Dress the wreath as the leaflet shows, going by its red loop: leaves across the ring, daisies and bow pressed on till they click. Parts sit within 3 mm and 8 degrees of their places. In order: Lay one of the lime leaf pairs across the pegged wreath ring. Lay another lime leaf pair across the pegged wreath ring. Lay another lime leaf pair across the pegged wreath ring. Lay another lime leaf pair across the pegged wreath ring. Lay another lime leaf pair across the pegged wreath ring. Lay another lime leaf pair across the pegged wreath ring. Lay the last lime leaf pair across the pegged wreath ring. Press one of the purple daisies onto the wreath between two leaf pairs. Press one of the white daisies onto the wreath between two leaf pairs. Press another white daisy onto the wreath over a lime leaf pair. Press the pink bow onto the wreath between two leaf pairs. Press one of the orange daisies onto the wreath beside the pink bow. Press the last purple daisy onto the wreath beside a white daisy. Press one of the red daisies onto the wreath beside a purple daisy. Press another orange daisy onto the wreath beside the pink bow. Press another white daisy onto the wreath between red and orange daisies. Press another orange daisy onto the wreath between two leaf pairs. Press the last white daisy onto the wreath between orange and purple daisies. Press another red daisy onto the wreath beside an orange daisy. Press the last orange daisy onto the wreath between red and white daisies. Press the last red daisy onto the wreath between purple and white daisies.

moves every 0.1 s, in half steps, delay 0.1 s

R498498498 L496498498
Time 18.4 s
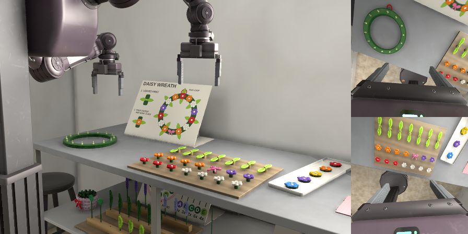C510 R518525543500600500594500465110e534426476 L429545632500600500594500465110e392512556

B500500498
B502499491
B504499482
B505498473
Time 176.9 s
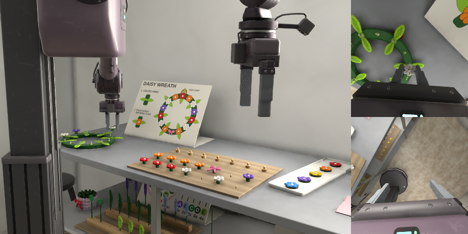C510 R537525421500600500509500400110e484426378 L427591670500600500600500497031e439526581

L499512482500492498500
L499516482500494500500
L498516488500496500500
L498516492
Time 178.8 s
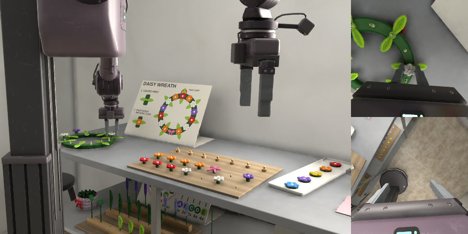C510 R537525421500600500509500400110e484426378 L427598667501600500600499502031e440527579

hold
hold
L498502498
L498504498
L498504498
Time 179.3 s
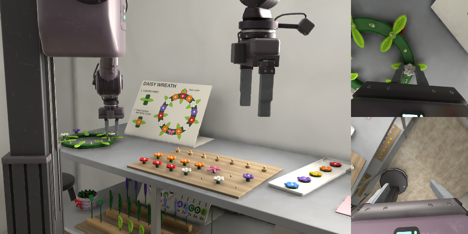C510 R537525421500600500509500400110e484426378 L427598667500600500600500502031e439527579

L498504500500500500514
L498504500500500500510
hold
hold
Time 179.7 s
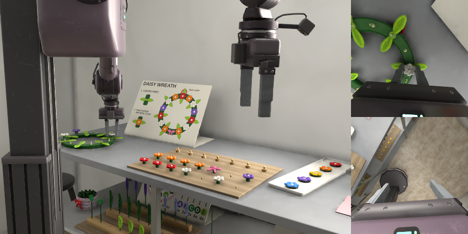C510 R537525421500600500509500400110e484426378 L427599667500600500600500502042e439527579

L500496500
L500480498
L500468496
L502466496
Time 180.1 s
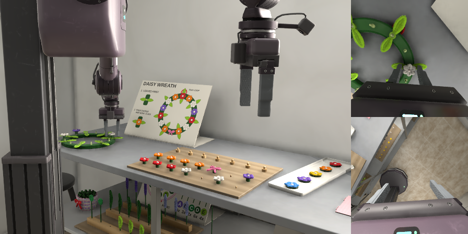C510 R537525421500600500509500400110e484426378 L427597667500600500600500502041e439527579

L506472494500500500517
L522480487500504500500
L543490477500506500500
L565496462500510500500
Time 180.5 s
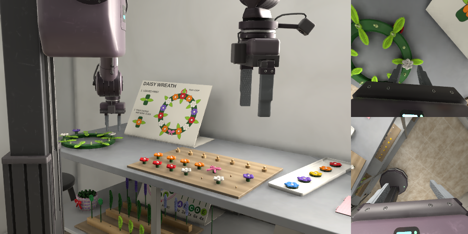C510 R537525421500600500509500400110e484426378 L431591665500600500600500500055e441529575

L584498451500512500500
L592500445500512498500
L590500443500514498500
L586500441500514500500
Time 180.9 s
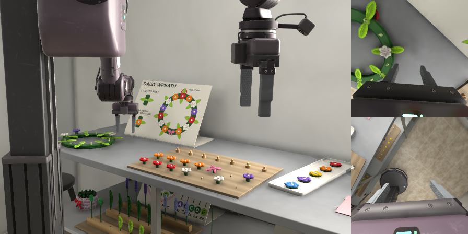C510 R537525421500600500509500400110e484426378 L449591654500600500600500491058e445532562

L584500439498512500500
L584500437498512500500
L584498437500514498500
L580498434500514498500
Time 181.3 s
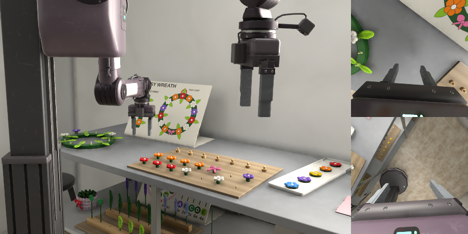C510 R537525421500600500509500400110e484426378 L468591640499600500598501481058e445533552

L578500430500514500500
L578500428498514500500
L576500428498512498500
L574500426500512498500
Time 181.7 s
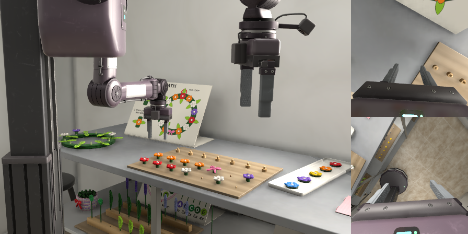C510 R537525421500600500509500400110e484426378 L484591626499600500596501472058e442532547

L570500424500514500500
L568500422498514500500
L568500420498514498500
L567500418500514498500
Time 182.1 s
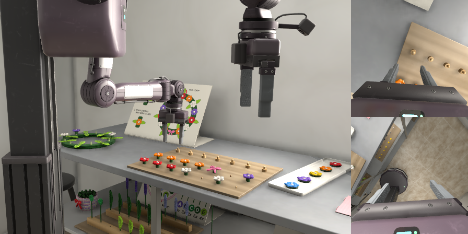C510 R537525421500600500509500400110e484426378 L502591607500600500592500462058e436532544

L565498418500512500500
L561498418498512500500
L561500414498514498500
L559500412500514498500
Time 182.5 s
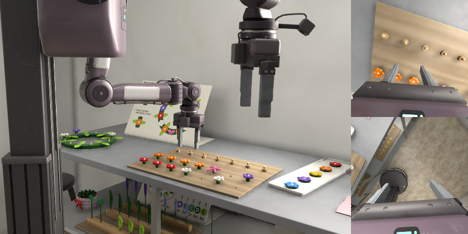C510 R537525421500600500509500400110e484426378 L516591588500600500588500453058e436532548

L555500412500512500500
L551498412498512500500
L549498411498514498500
L540498423500512498500
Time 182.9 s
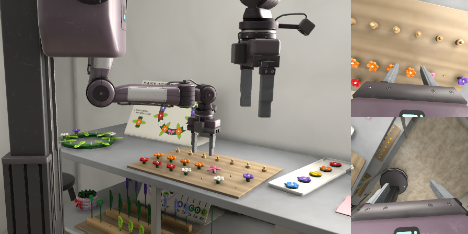C510 R537525421500600500509500400110e484426378 L528591568500600500583500444058e440533551

L532498439500508500500
L519498461498506500500
L511500478
L504500490
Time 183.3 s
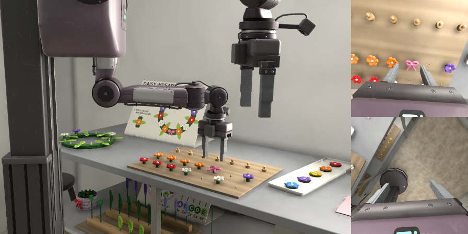C510 R537525421500600500509500400110e484426378 L534591557500600501580501440058e444533552

hold
hold
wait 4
L498500504
hold
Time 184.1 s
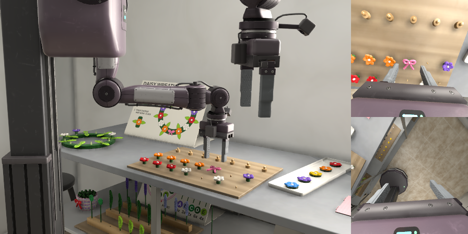C510 R537525421500600500509500400110e484426378 L535591555500600500579500439058e444533552

hold
hold
L498510504
L500522508
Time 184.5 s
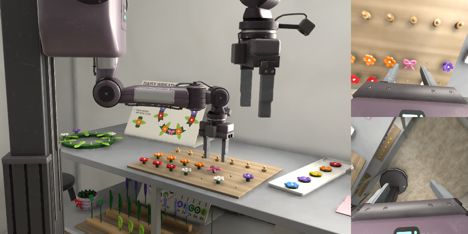C510 R537525421500600500509500400110e484426378 L535592556500600500579500439058e444533551

L500532506
L500536504
L500530502
L498520502
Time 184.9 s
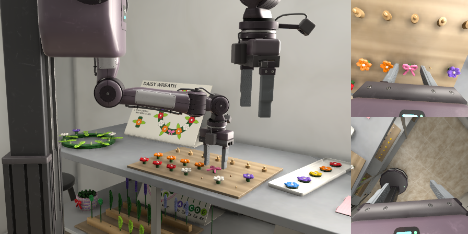C510 R537525421500600500509500400110e484426378 L535599557500600500579500439058e446533550

L498514502
hold
L498502502
L498500502500500500480
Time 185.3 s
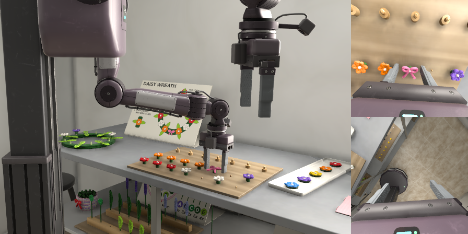C510 R537525421500600500509500400110e484426378 L535601557500600500579500439058e446533550

hold
hold
hold
hold
hold
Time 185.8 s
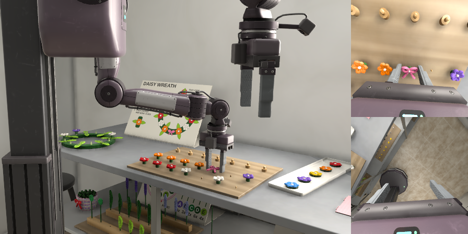C510 R537525421500600500509500400110e484426378 L535601557500600500579500439043e446533550

L498500502500500500492
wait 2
L498486502500500498490
L498474502
L496464504
L494460510
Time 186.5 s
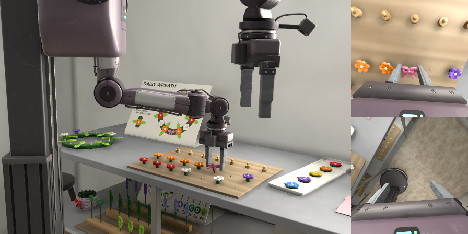C510 R537525421500600500509500400110e484426378 L535597557500600500579500439043e445533551

L489466528
L483476547
L472488573
L463496591500498502500
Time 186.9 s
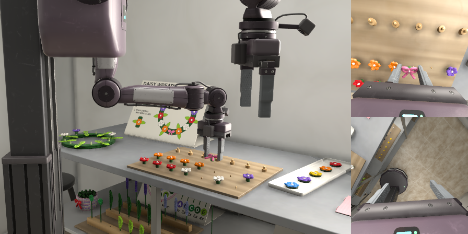C510 R537525421500600500509500400110e484426378 L533591564501600500579500439043e442533551

L457500599
L455500599500498500500
L451500597
L447500594
